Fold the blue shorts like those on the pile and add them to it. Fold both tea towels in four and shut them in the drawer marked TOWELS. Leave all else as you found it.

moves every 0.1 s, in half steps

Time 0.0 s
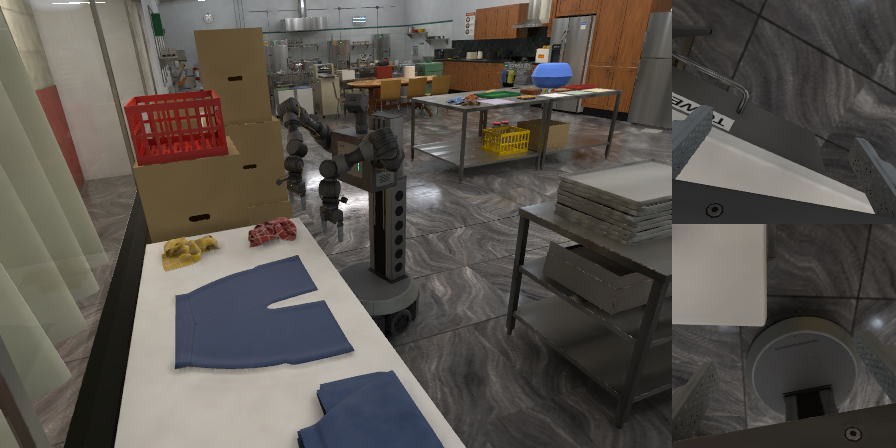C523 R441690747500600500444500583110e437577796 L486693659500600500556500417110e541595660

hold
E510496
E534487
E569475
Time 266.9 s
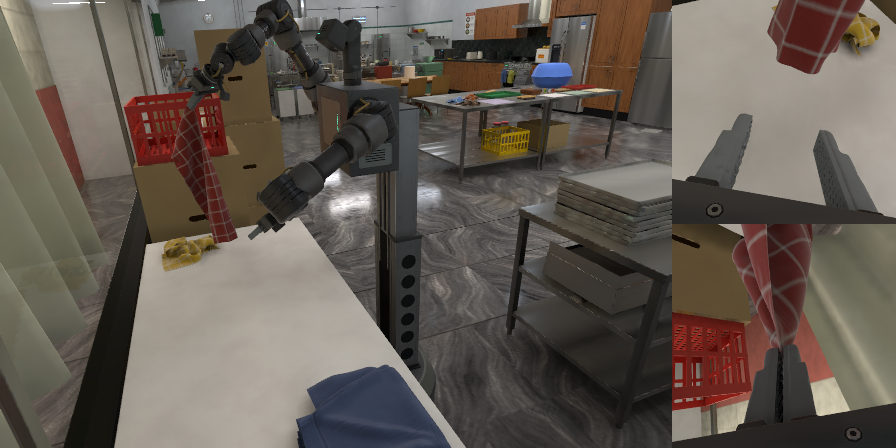C523 R374545617431567528462500407002e449479649 L419654591429564529538501592051e461591503

hold
hold
hold
E489495
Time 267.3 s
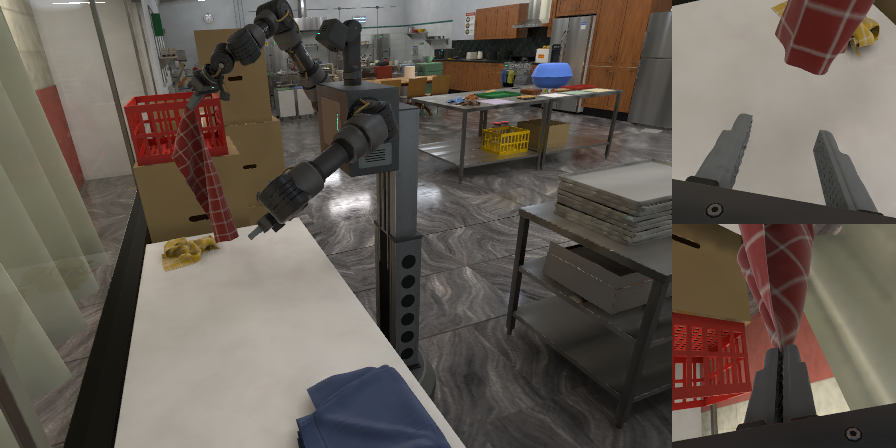C523 R374545617431567528462500407002e449479649 L418654591429564529538501592051e461591503

E466483
E438469
E423461
E430465
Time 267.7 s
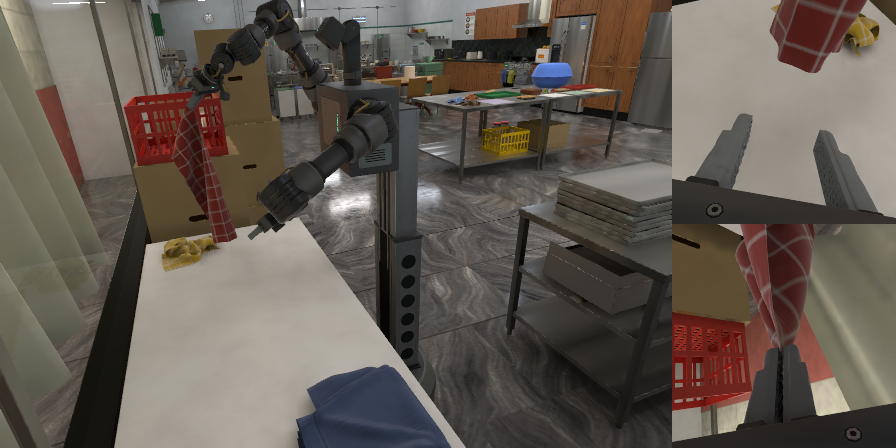C523 R374545617431567528462500408002e449479649 L418654591429564529538500592051e461591503

hold
hold
hold
hold
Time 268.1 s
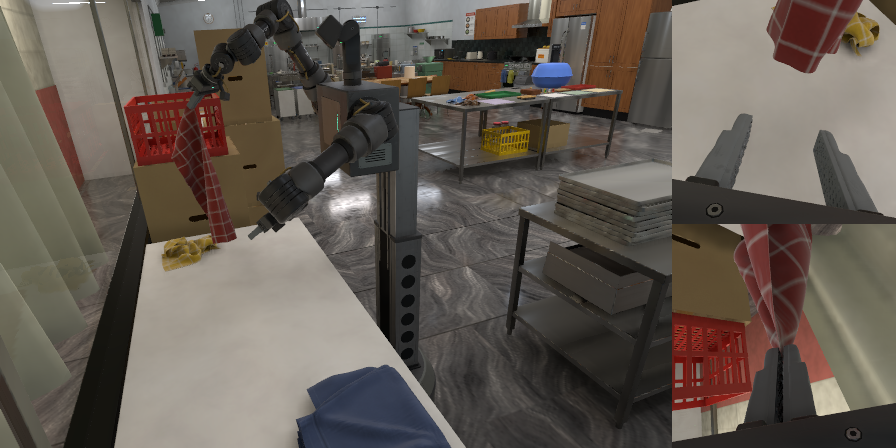C523 R374545617431567528462500408002e449479649 L418654591429564529538500592051e461591503

hold
hold
hold
hold
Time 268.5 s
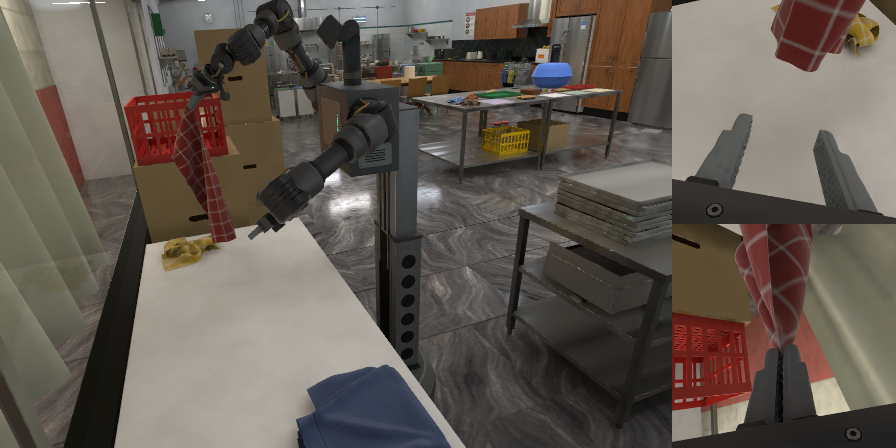C523 R374545617431567528462500408002e449479649 L418654591429564529538500592051e461591503

hold
hold
hold
hold
hold
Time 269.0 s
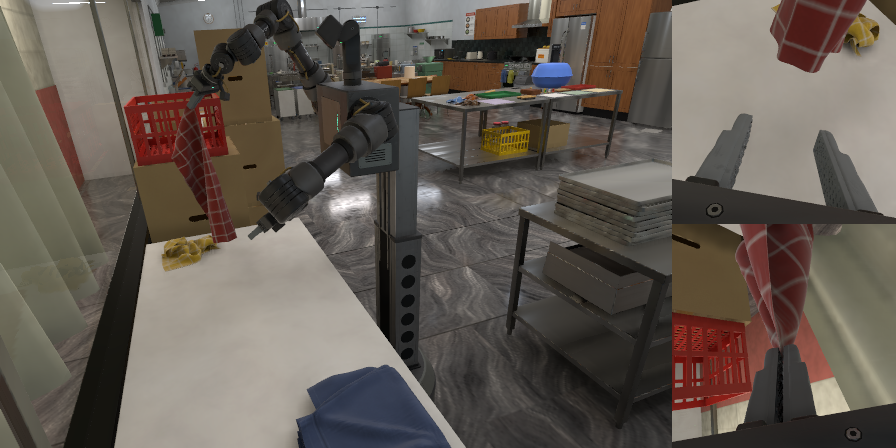C523 R374545617431567528462500408002e449479649 L418654591429564529538500592051e461591503

hold
hold
hold
L490500497505506507500
L481502493508514513500
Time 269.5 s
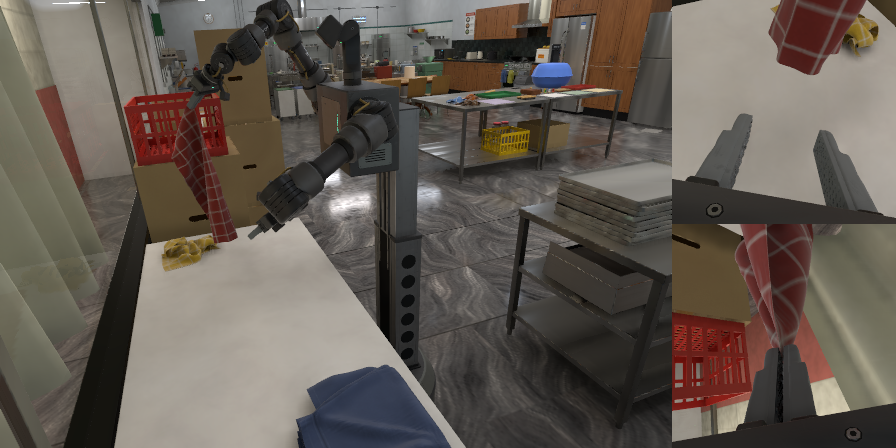C523 R374545617431567528462500408002e449479649 L418654591429563531540500592051e462591502

L474502486512518518500
L474500486512518518500
L474500486512518518500
L475502489512518518500
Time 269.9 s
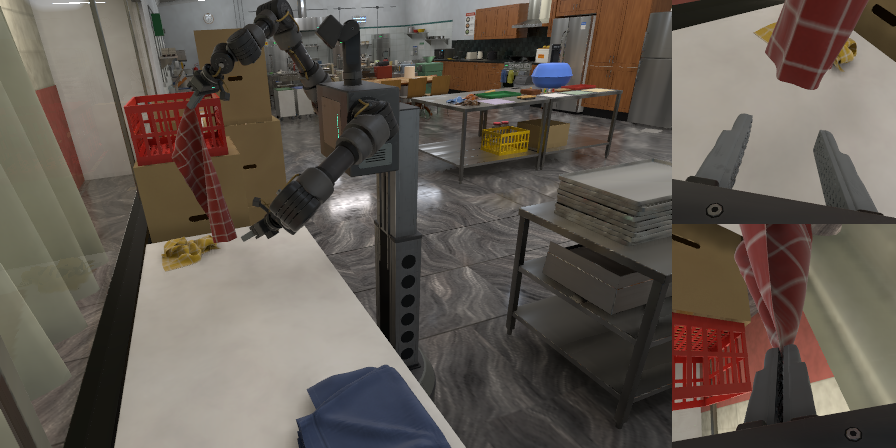C523 R374545616431567528462500407002e449479649 L413654589427552544550498586051e469594497

L473500490511518520500
L475500489510518517500
L479500489510516515500
L483502490508514513500
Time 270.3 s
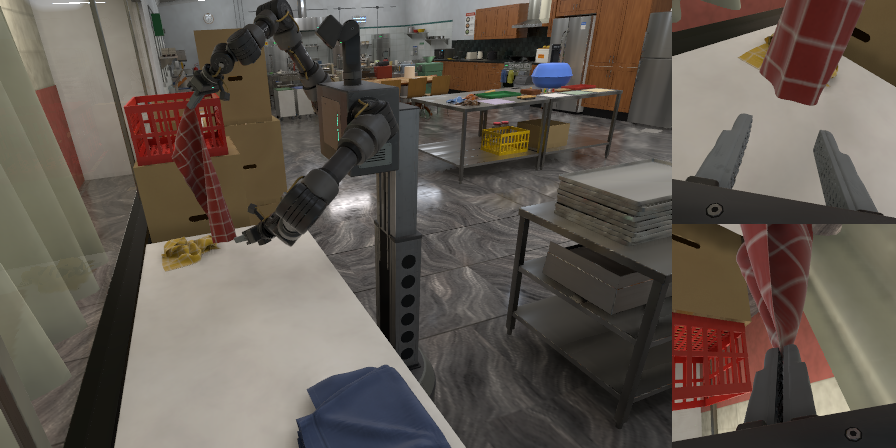C523 R374545617431567528462500408002e449479649 L408654587427540556561499580051e473595494

L487502494507510511500
L491500495503508506500
L496498499501504504500
L498498500
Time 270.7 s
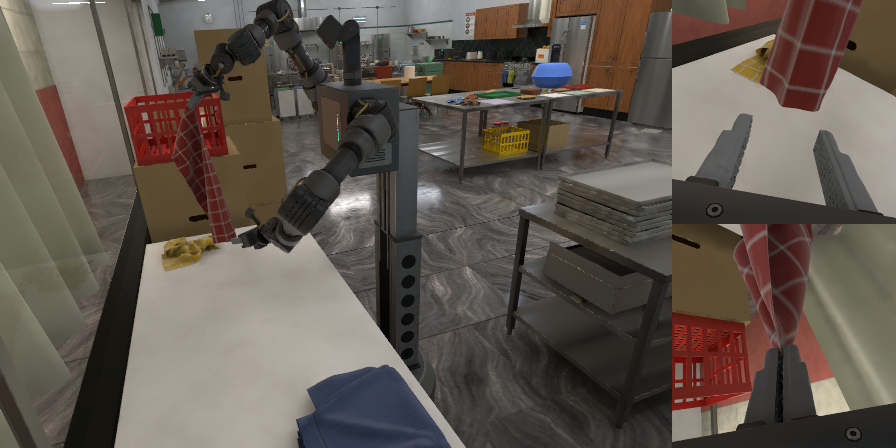C523 R374545617431567528462500408002e449479649 L406655586429534561565500576051e473596494

hold
hold
hold
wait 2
R509508491495502491500 L517488464493502491497
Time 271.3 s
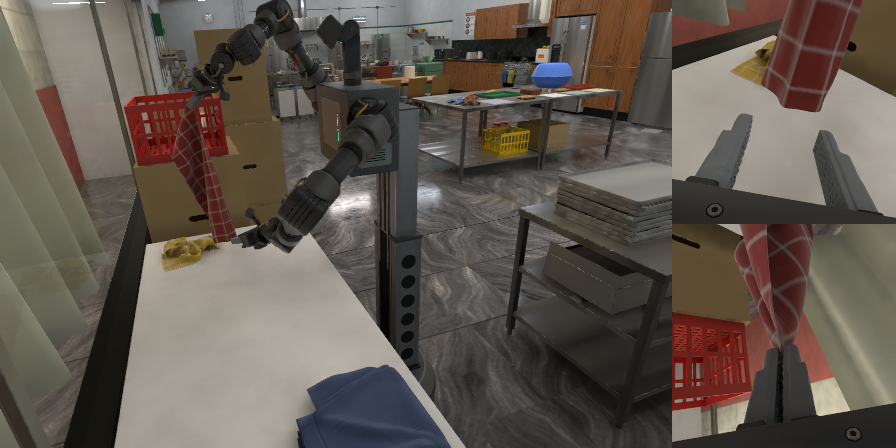C523 R374545617431567528462500408002e449479649 L406655586428534561565500576051e474596494

R519514482492504483500 L536478430484504482500e538430441
R524520475489506476500 L545470407479504477500
R528520471489506476500 L546474409479506477500
R528522471489506476500 L544478411479506477500
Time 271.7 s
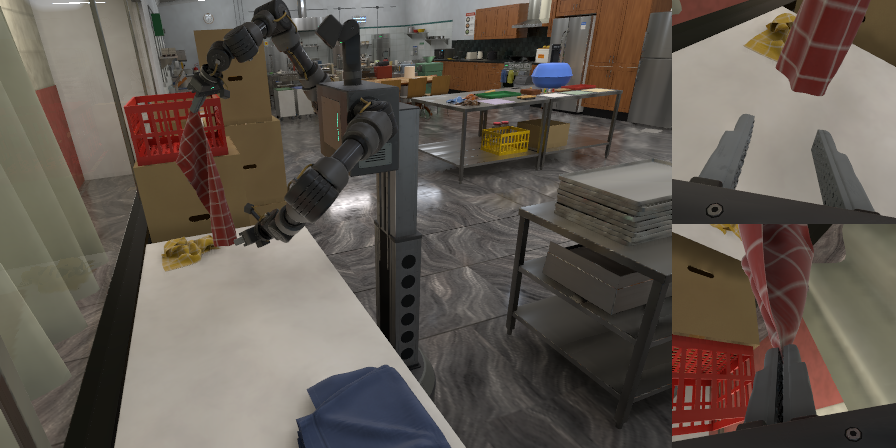C523 R378548612442577526459499409002e446480648 L413650571435550558567501574048e481581483

R528524473489506476500 L541482421479506475500e542418459
R530526474489506476500 L538486426477506475500e543436467
R532526472489506476500 L536488430477506475497e538446475
R535526468489506478500 L535494434477506475500e520448487
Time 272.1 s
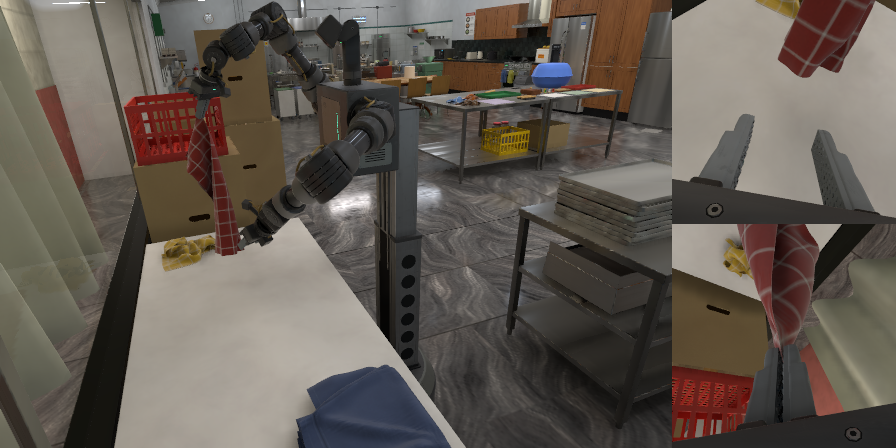C523 R383553607456587522455500411002e444483647 L420647556446567552570500572048e490568476

R535528464489508478500 L532498440477506477497e507444491
R540530459487508476500 L529502445479508479500e500454498
R542532457485506474500 L527506449480510481500e504468497
R549532450483506474500 L525508451480512483500e506486499
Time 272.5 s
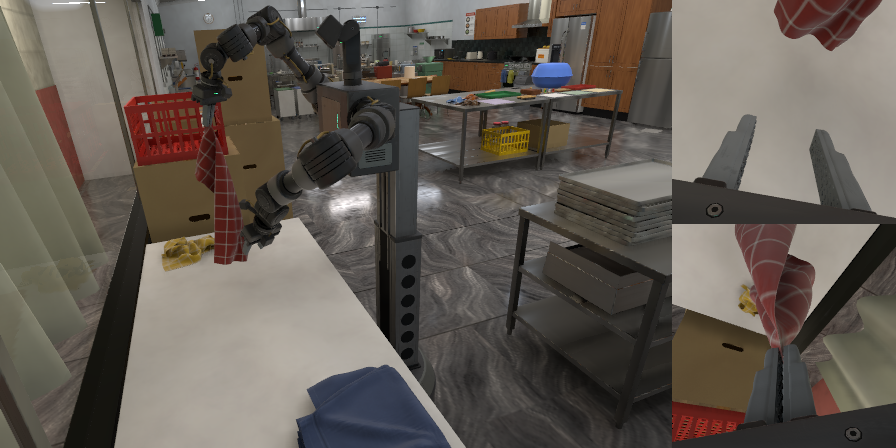C523 R391559599471594516450500413002e440486645 L426647545459580544573500568045e491559475

R554534447483506474500 L524510453480512483500
R556536445484508472500 L522512457482512483500
R556538447484508472500 L520514458482512483500
R546538458483508474500 L516516468480512485500
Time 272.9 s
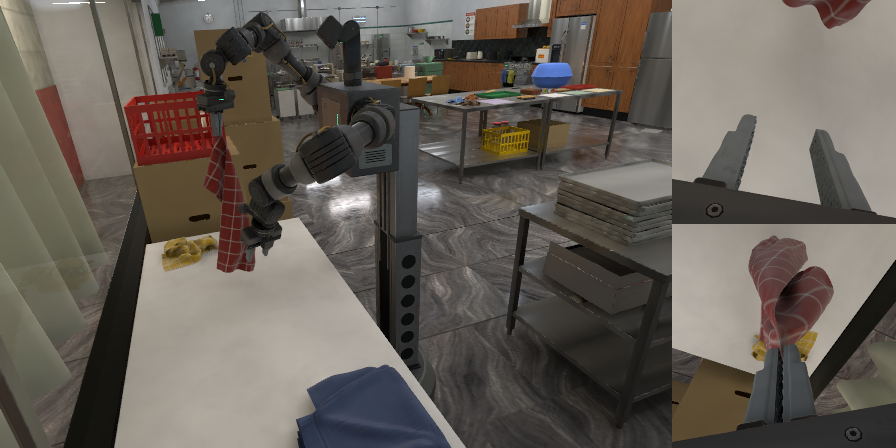C523 R402566589489599507446500416002e435492643 L431650536471588537579500562045e491557475

R540536471483506476500 L513516478480512485500
R528534490488506482500 L508514489481512487500
R515532506493506491500 L504516497485510488500
R508532519498506498500 L504518499487510490500
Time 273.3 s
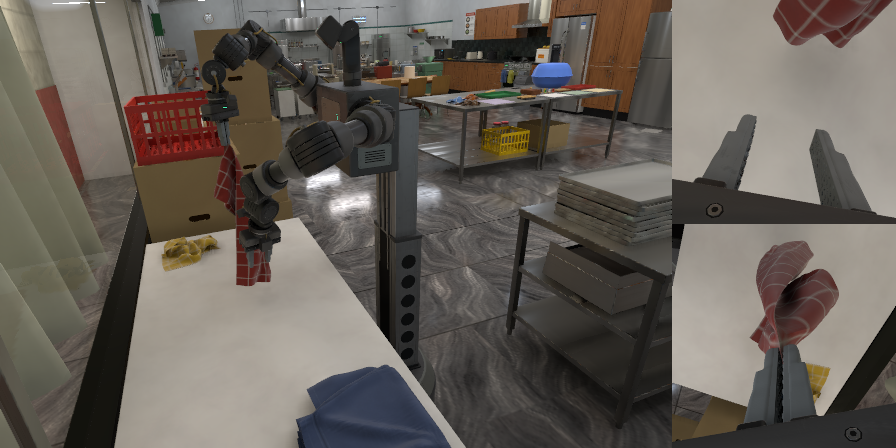C523 R407573585501600499443500418002e426497647 L432653533481594527583500555045e484554478

R505532525502506502500 L506520499487510492500
R500532530503506504500e484506512 L504522501489510494500e470512516
R499532536505506505500e485500522 L504522503489508494500e472518516
R497532540505504505500 L504520503489508492500e472516516
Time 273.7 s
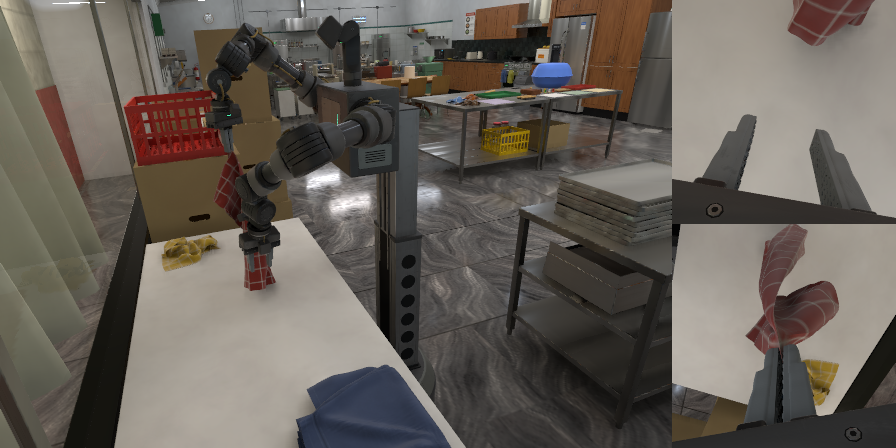C523 R408580591499600501439500420002e422498652 L433657533488597521587500550045e478556481

R496534542503504506500 L503516504489508492500
R496538542503506504500 L501516504491508495500
R498538544503510504500 L501512504492506497500
R498540544504510503500 L501510504494504497500
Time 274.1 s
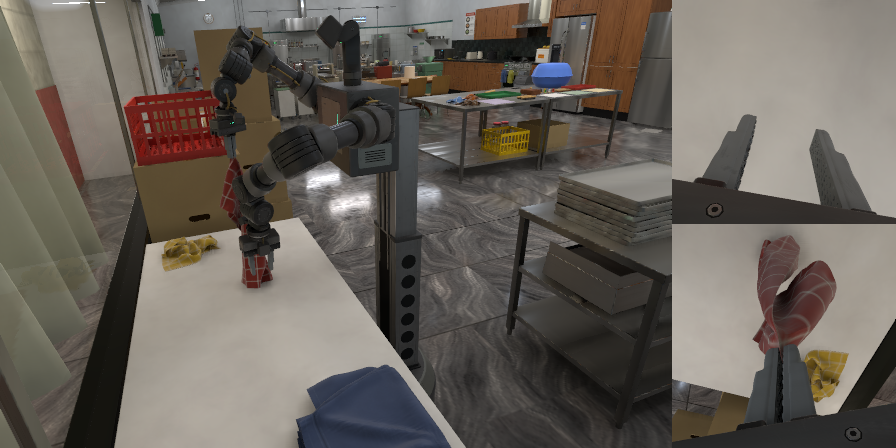C523 R407587599496600504436500423002e418500657 L434660534492599515589500545045e473557485

R500542546503510504500 L502508502496504497500
R498544548504510503500 L502506502496504497500
R497546554504510503500 L501506504496504499500
R497548556504510503500 L501506506496504499500
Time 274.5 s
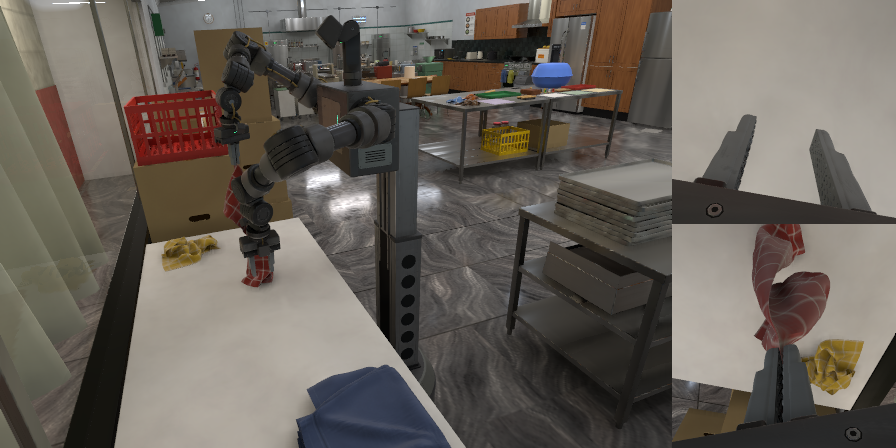C523 R407595608494600506431500427002e413504663 L434661534494599512590500543045e470558486

R496550558504510503500 L501506506496504499500
R496550558504508503500 L499504506496504497500
R496548558504508503500 L499504504496504497500
R496548558505510505500e483518524 L501506504496504497500
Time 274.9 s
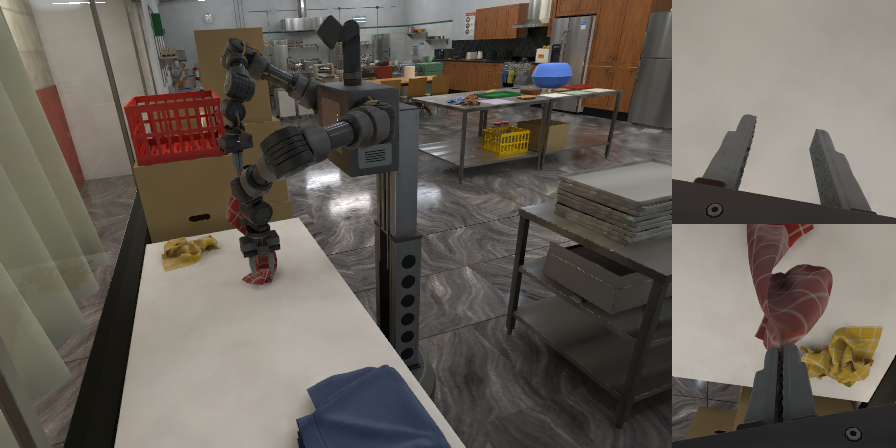C523 R406605619492599509427500432002e407510669 L434662535496599510591500541045e468558488

R494548558505510505500 L502506502496504499500
R494548558503510504500 L501506504496504499500
R495548556504510503500 L500506502496504497500
R495546556504510503500 L499506504496504497500
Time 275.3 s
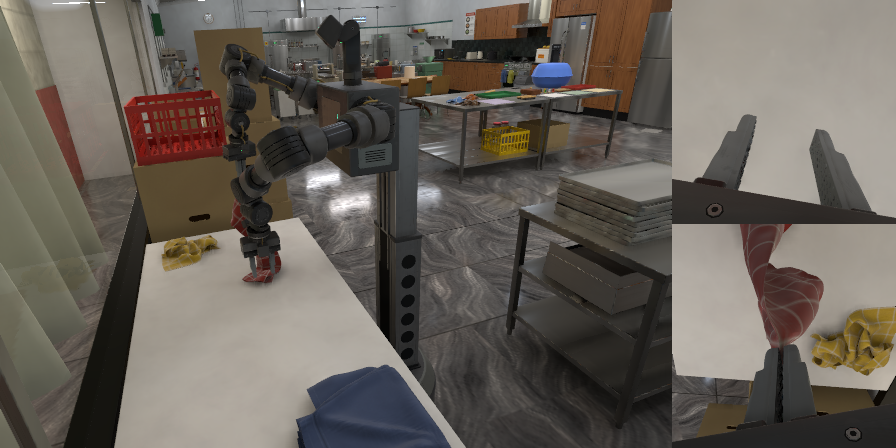C523 R405615631490599512422500437002e404514674 L434664536497600508592500538045e465558490

R493544556504510503500 L499506504
R493544554502508502500 L501506504498502500500
R493542554502508502500 L501506504498502500500
R495542552502510500500 L499506504496502499500
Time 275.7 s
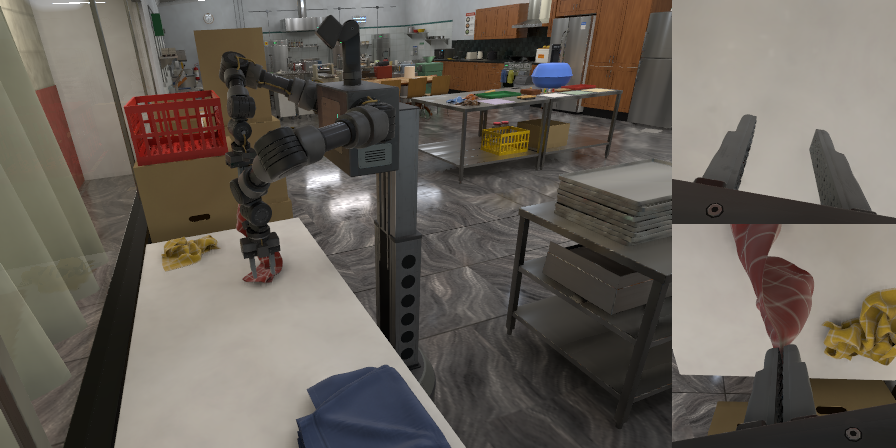C523 R403623641490598514419500441002e400521681 L434665536498600506593500536045e464559492

R493540552502510500500e488526533 L499506504
R493542552502510500500e490524531 L497506504498502498500
R491540551500508502500 L499506504498502498500
R493540550500510502500 L499506504496502499500
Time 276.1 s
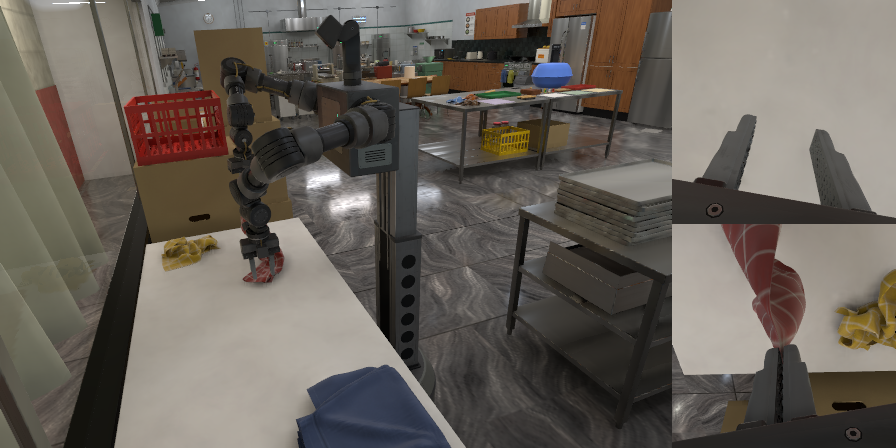C523 R402632651491598516415500447002e398526687 L434666537499600505594500535045e462560493

R493540552502510500500 L500508502496502499500
R493540552502510500500 L499508504
R491540551502508500500e492540547 L497508504498502498500
R489538551502508502500e493552554 L497506504
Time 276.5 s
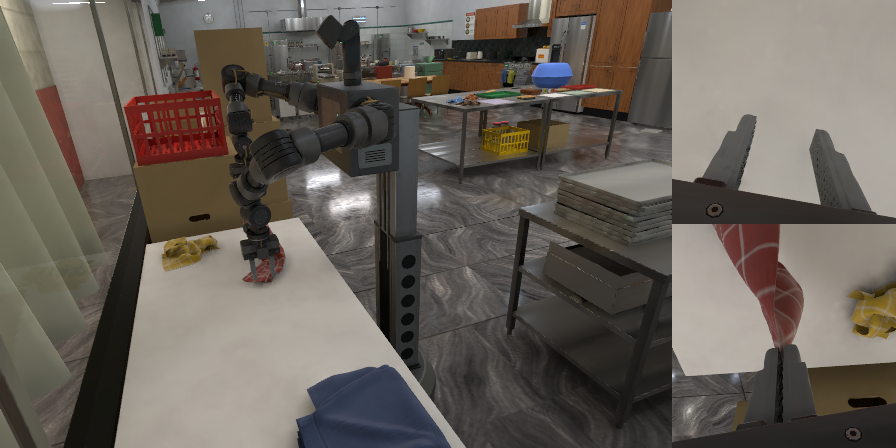C523 R400639661491598517412501452002e396533695 L434668538499600503594500534045e460561495

R489538549502510502500 L499506504496502499500
R492534545 L499506504
R493528537500508500500
R494518527 L500504500
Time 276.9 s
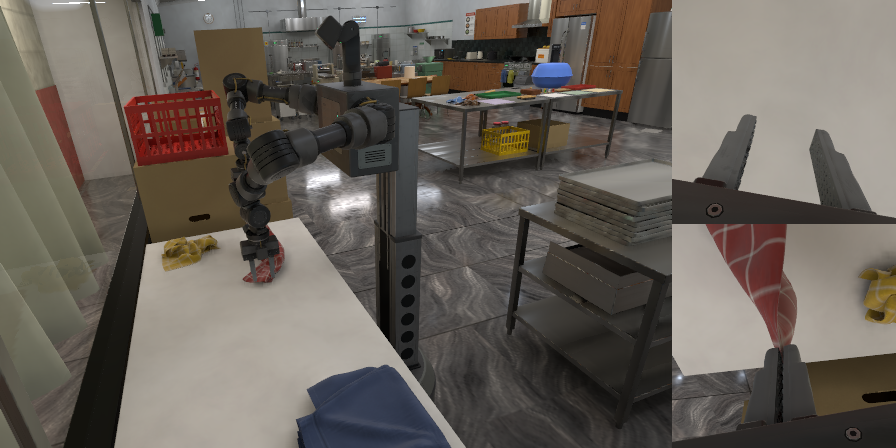C523 R398646670492598518410500457002e396541704 L433669538500600501594500533045e459562497

R498514518502504500500 L500502500498500500500
R499508510 L500502500
hold
hold
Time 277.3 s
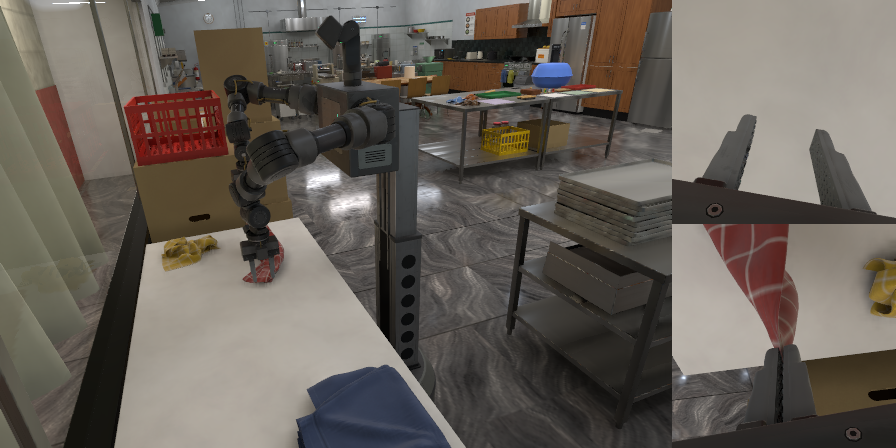C523 R398648673492598519409501458002e396543706 L433669538500600500594500533045e458562497

hold
hold
hold
E502503
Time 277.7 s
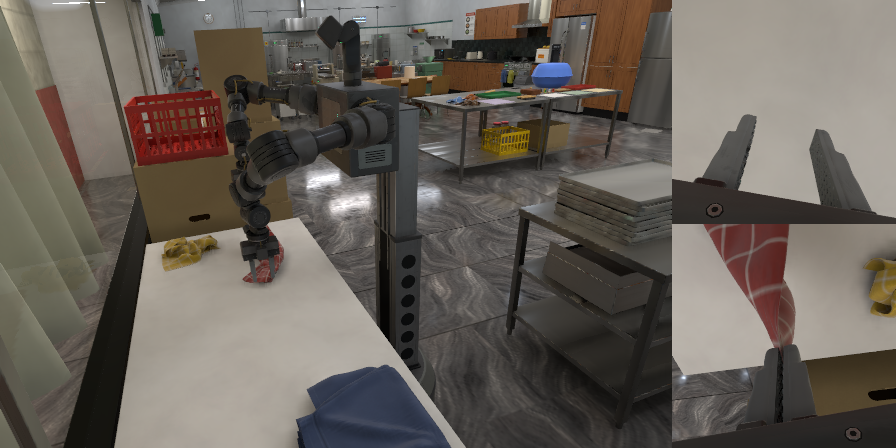C523 R398648673492598519409501458002e396543706 L433669538500600500594500533045e458562497

E515520
E532542
E542555
E537547
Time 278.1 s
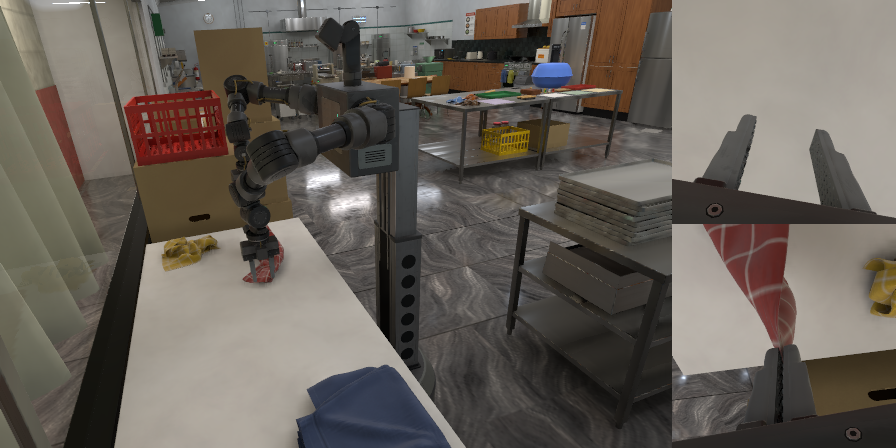C523 R398648673492598519409501458002e396543706 L433669538500600500594500533045e458562497

hold
hold
hold
hold
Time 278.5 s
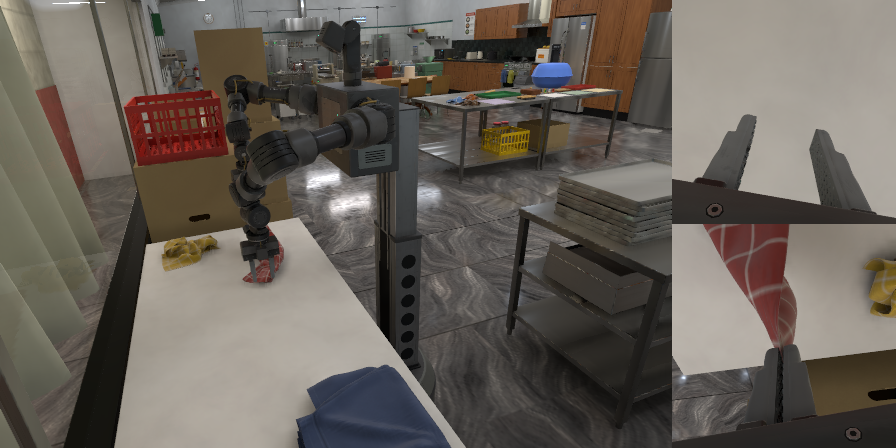C523 R398648673492598519409501458002e396543706 L433669538500600500594500533045e458562497

hold
hold
hold
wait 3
L494500505501486498503
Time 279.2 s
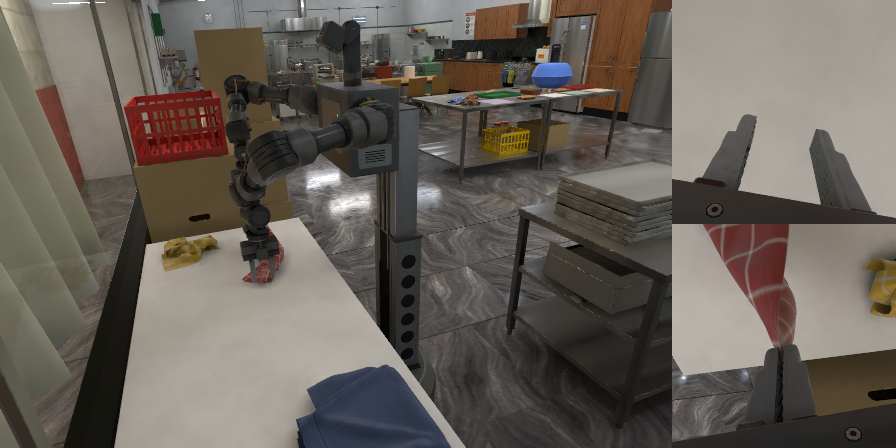C523 R398648673492598519409501458002e396543706 L433669538500600500594500534045e458562497

L487500507501472498506
L482500509499464497500
L484502510499462497500
L484502512499462497500
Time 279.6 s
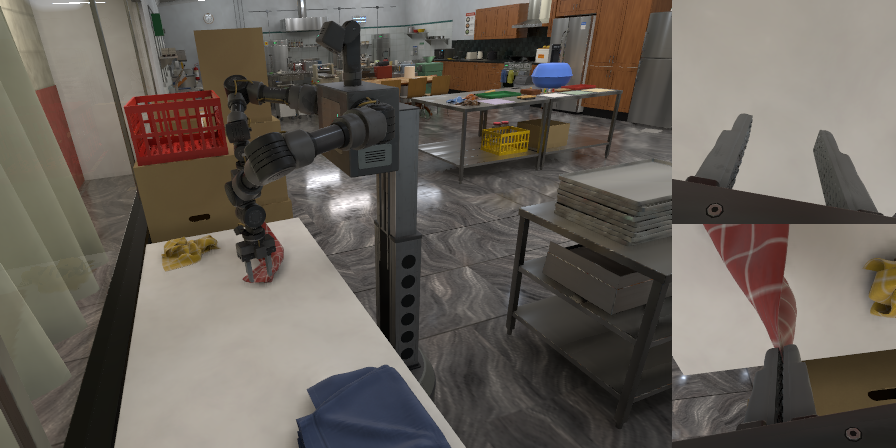C523 R398648673492598519409501458002e396543706 L430670540502600500583499555051e456563499

L484502512499462497504
L486504510497464497500
L486504512499464497500e483504522
L486504512499462497500e486506519
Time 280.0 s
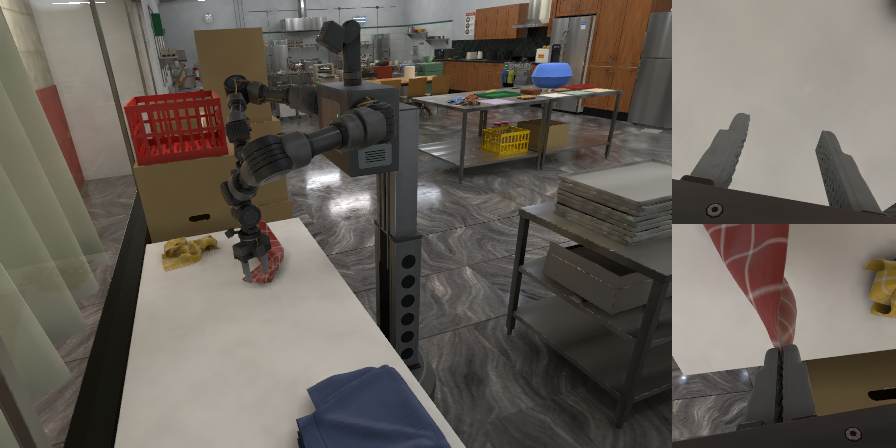C523 R398648673492598519409501458002e396543706 L427670542504600499567498574055e454565503

L486504512498462499505
L487506515499464497500
L487504515499464497500
L487506515499462497500
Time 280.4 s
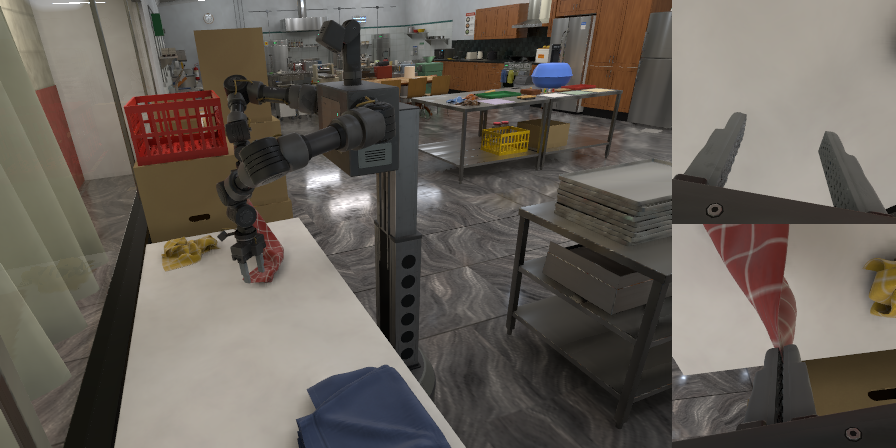C523 R398648673492598519409501458002e396542706 L424671545506600500546498589060e451567506

L487506515498462499505
L487506515499462497500
L487506515499464497500
L489506515497464497500
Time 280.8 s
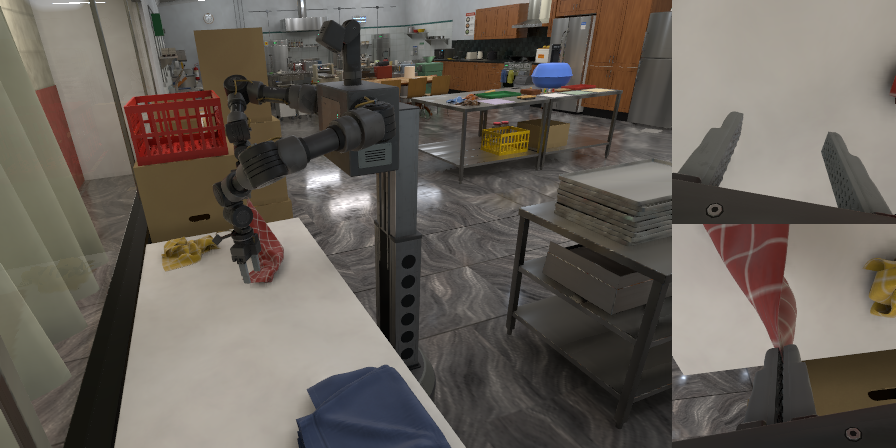C523 R398648673492598519409501458002e396542706 L422673548507600500522498598065e450570508

L489506515497464497504
L488506517499462497500
L488508517499462497500
L490508518501462498500
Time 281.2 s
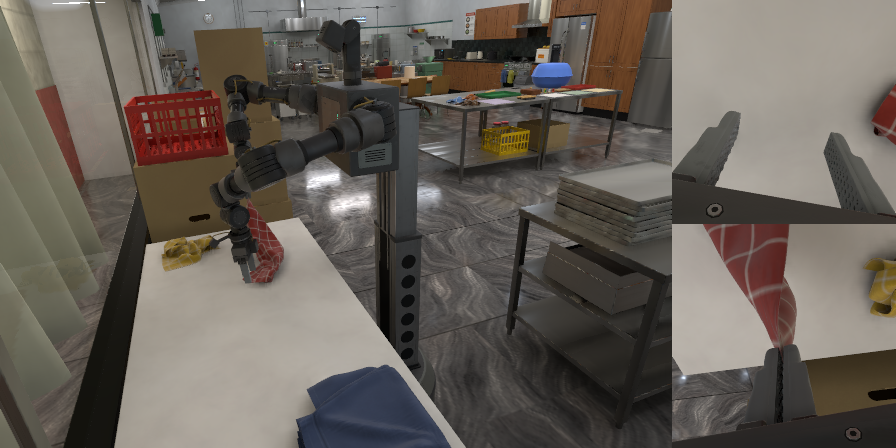C523 R398648673492598519409501458002e396542706 L419674551509600501497499600069e448573512

L490508520501464498500
L490510518501464496500
L490510520504464495500
L490510520504462495500
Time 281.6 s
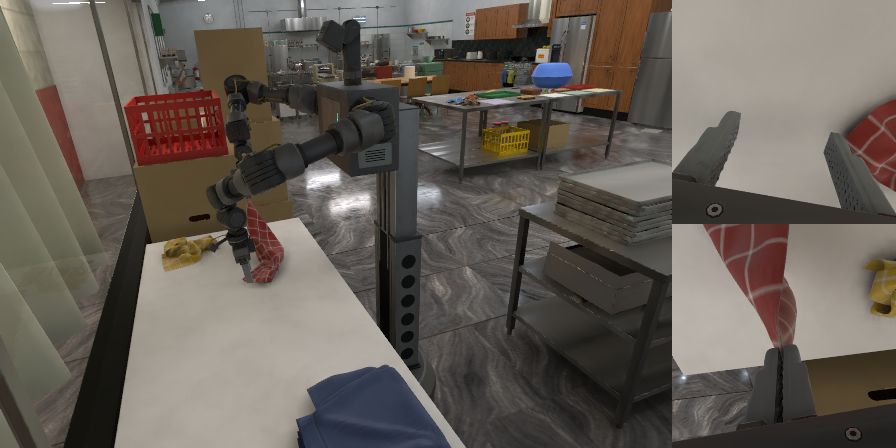C523 R398648673492598519409501458002e396542706 L417676555511599505472498596069e447576514

L491512522503464497500
L491512522503464497500
L491512520503464497500
L493514523504462495500
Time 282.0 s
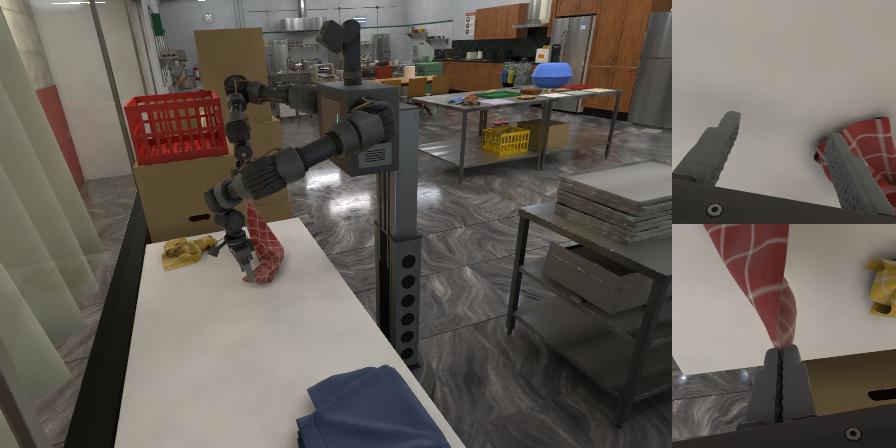C523 R398648673492598519409501458002e396542706 L416678559512599510449497586069e447580516

L493514523504464495500
L492516525504464495500
L492516525503464497500e499518510
L492518525503462497500e501518509
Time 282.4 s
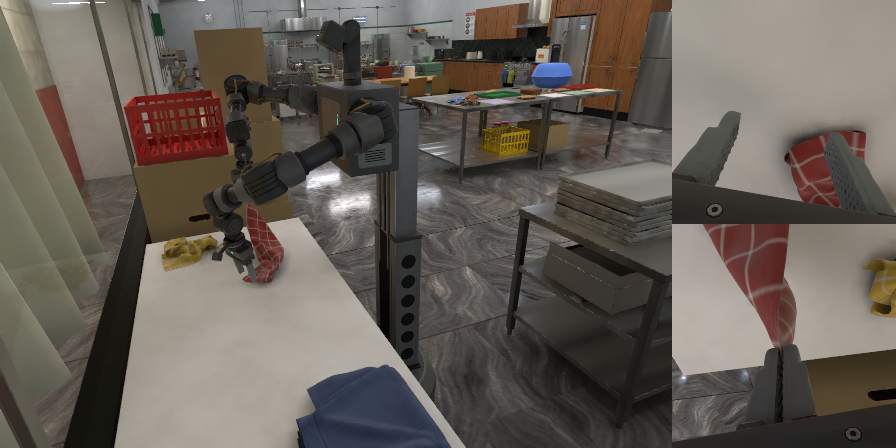C523 R398648673492598519409501458002e396543706 L414681564512598515429498571069e447585519

L492518525503462497500
L492518525504462495500
L492518525504464495500
L494520525503464497500
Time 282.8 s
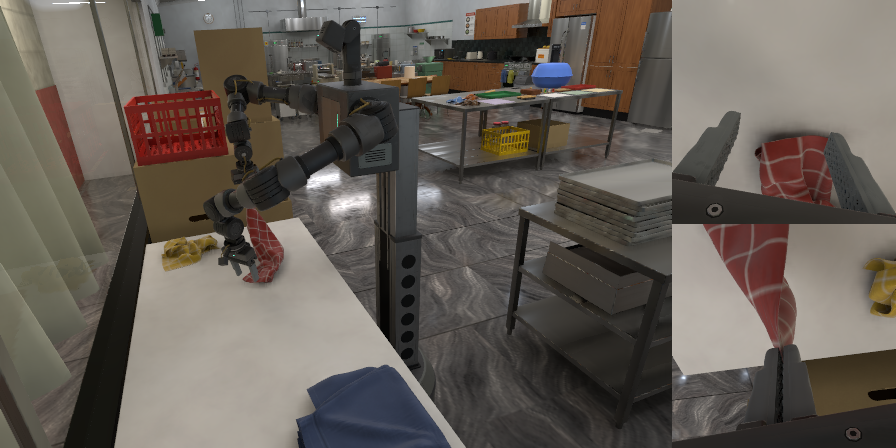C523 R398648673492598519409501458002e396542706 L412685569511597521414499551069e448589521

L493520527503464497500
L497518524503468497500
L494514519503472497500
L496510513503480499500
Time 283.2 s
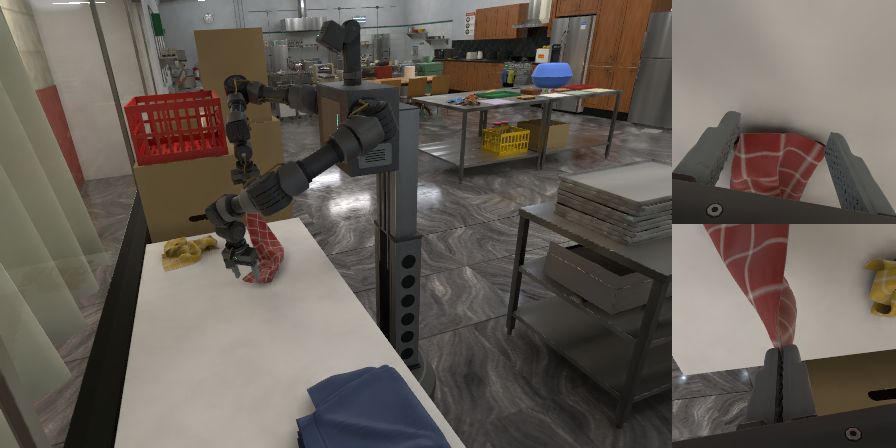C523 R398648673492598519409501458002e396542706 L411688573508597524405500531069e449594523

L496508511503486499500
L500504506500492500500
L501502503500496500500
hold
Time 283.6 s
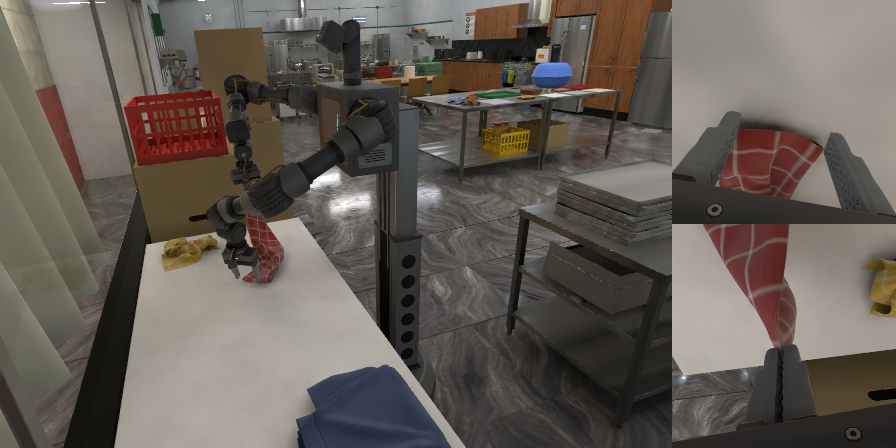C523 R398648673492598519409501458002e396542706 L411689574507597525404500527069e449595523

hold
L505508516489502503491
L510518535477504505482
L515524547470506509500
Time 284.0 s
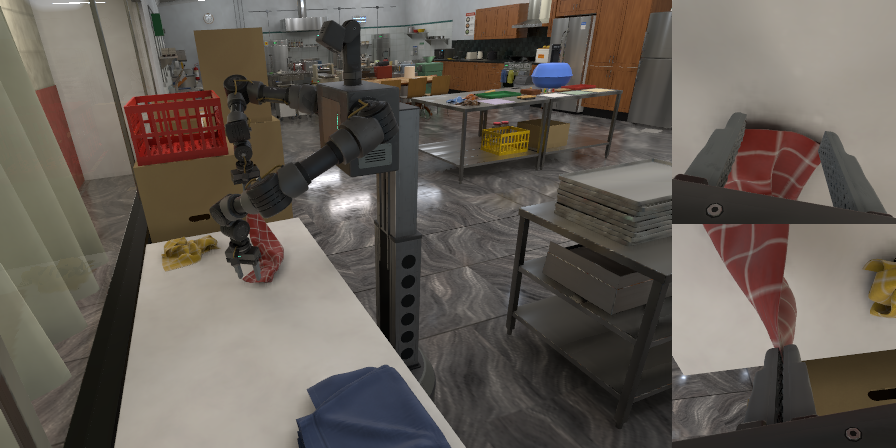C523 R398648672492598519409501458002e396542706 L413691578505599516404501528053e448596527

L512522542470506509481
L509520530470506509500
L505518518472504510497
L502518507479502508500
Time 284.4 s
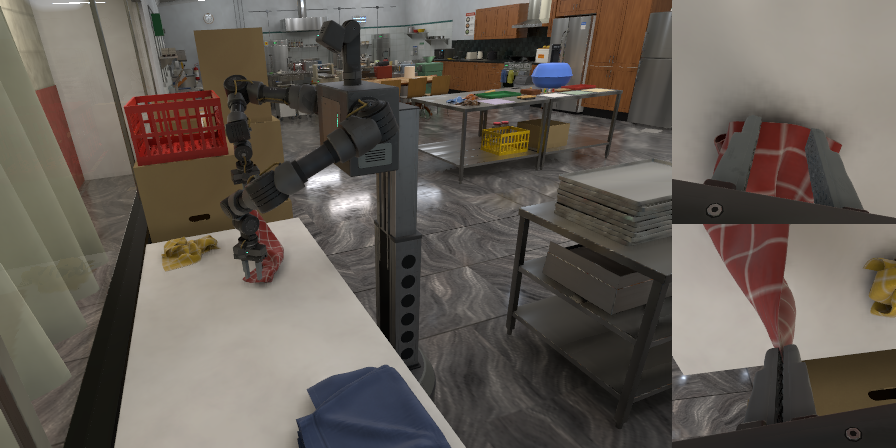C523 R398648673492598519409501458002e396542706 L414695584499600497405500531037e444598539

L501518504486502506500
L500518500
L500518500
L501518498
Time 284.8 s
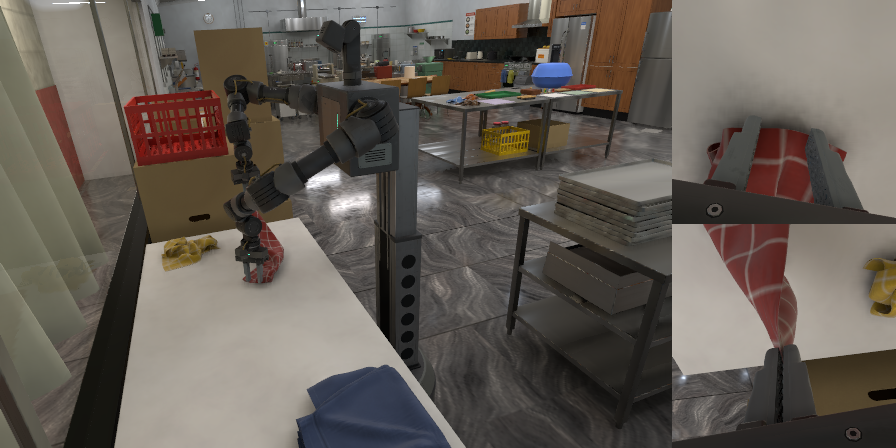C523 R398648673492598519409501458002e396542706 L414699584497600492405500532037e444600544

L502516501
L502512501
L500508500
L500506500
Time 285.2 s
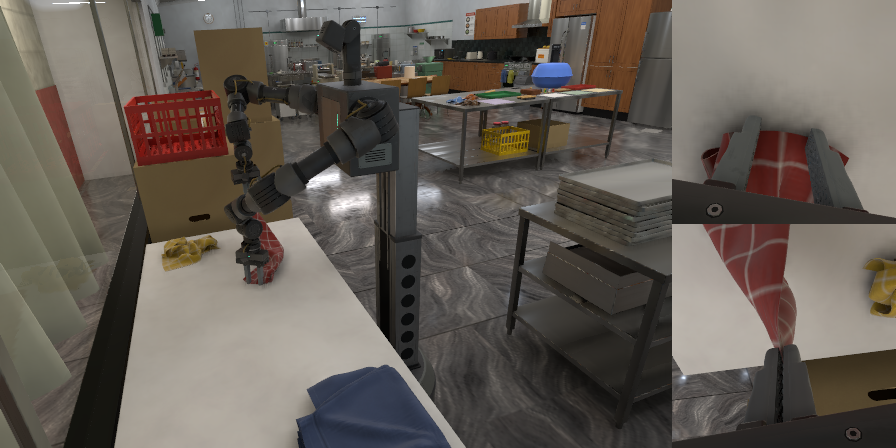C523 R398648673492598519409501458002e396542706 L414701584497600492405500532037e444601545

hold
hold
L500504500500500500493
hold
hold
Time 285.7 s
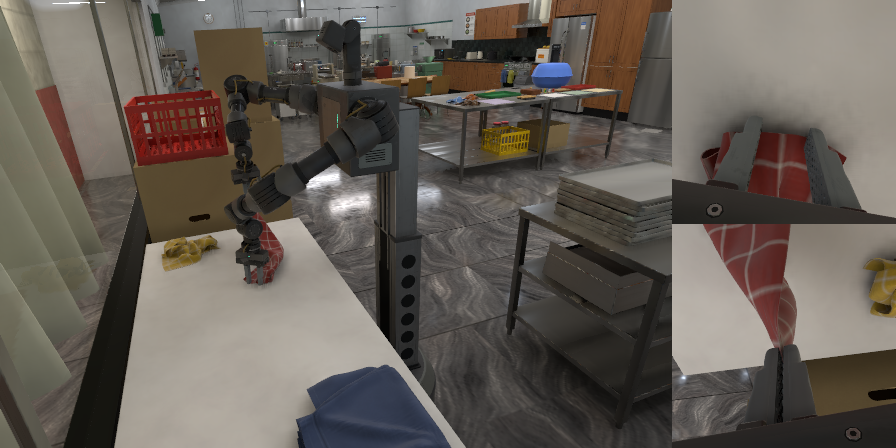C523 R398648673492598519409501458002e396543706 L414701584497600492405500532030e444601545

hold
L503504499500500500493
hold
hold
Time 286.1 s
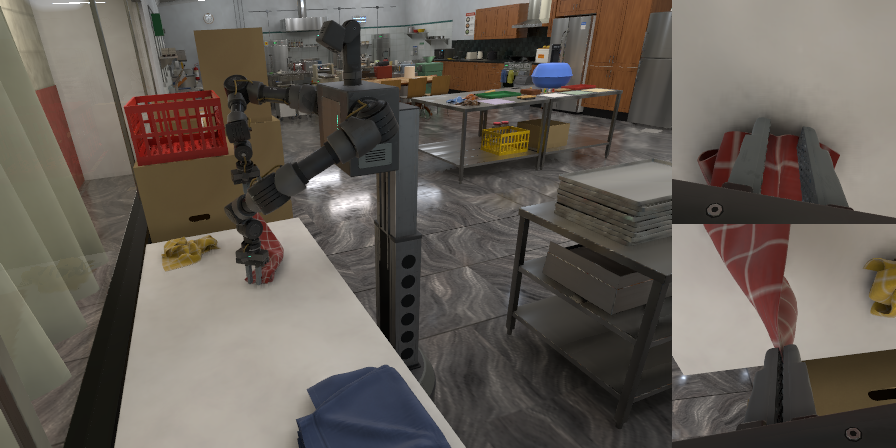C523 R398648673492598519409501458002e396543706 L414701584497600492405499532024e444601545

hold
L503504499499500497493
hold
hold
